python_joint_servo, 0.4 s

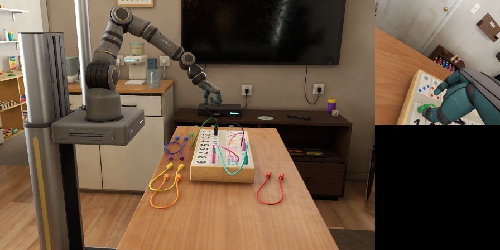R joints -87 34 -66 118 11 20 47, 473 163 157, 3 7 -100, 93 -37 0, 17, tips 13 19 104, 13 60 105, 6 37 62. Torso joints 577. Base. Camera 520 -1268 465, -10 96 -26, 99 11 0
arm.servo_j([-1.524, 0.597, -1.151, 2.063, 0.189, 0.343, 0.826])
arm.gripper.move(0.017)
arm.move_thumb(0.013, 0.019, 0.104)
arm.move_index(0.013, 0.060, 0.105)
arm.move_middle(0.006, 0.037, 0.062)
torso.move(0.577)
base.move(0.000, 0.000, 0.000)

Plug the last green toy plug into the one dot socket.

arm.servo_j([-1.278, 0.204, -0.879, 2.339, 0.135, -0.025, 0.640])
arm.move_middle(0.005, 0.037, 0.062)
